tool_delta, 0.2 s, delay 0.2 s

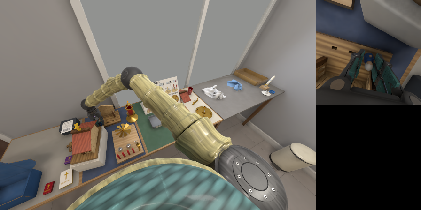R -520 786 549, 0 100 0, -92 0 -40, 31. Base. Camera 826, 0 72 70, 100 0 0

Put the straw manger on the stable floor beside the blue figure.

R500500487500500500505 B500500500
